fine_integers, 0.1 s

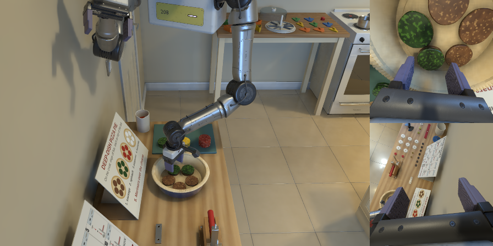R 609 22 727, 64 32 -70, 69 -63 35, 94. L 369 97 63, 0 0 -100, 98 -18 0, 61. Base. Camera 1296 525 1044, -74 -30 -60, -39 92 1
60894,2194,72712,25518,13417,12005,9400,36937,9730,6296,24141,20076,-37,6129,0,0,0

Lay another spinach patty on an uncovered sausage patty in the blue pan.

60899,2202,72734,25518,13414,12006,9400,36052,9255,9497,24911,19114,-38,6928,-5,-12,1
